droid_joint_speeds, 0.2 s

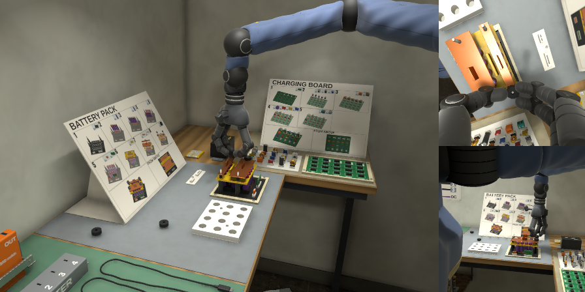R joints 105 57 -114 105 -76 5 164, 727 -417 887, 1 2 -100, 89 -45 0, 12, tips 0 -19 158, 15 15 160, -15 17 160. Torso joints 663. Base. Camera 459 615 1320, 27 -90 -35, -96 -30 1

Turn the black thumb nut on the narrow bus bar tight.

[0.00, 0.00, -0.01, 0.00, 0.01, 0.01, -0.30, 0.94, 0.000, -0.020, 0.008, 0.000, 0.012, 0.004, 0.000, 0.027, 0.012, 0.000, 0.000, 0.000, 0.00]
